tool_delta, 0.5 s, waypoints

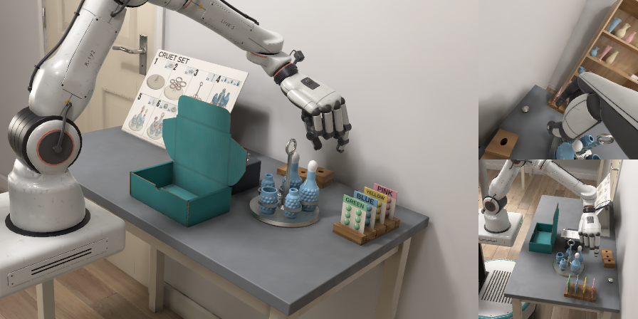R 260 432 1334, 27 96 3, 72 -19 -67, 27, tips 21 32 177, 22 99 178, 9 62 106, -14 57 94, -31 55 85. Base. Camera 1388, 3 35 94, 100 -8 0

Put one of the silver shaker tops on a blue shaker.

R536518552512508495495t500504500i500498500m499500500r500501500l501500500 B500500500
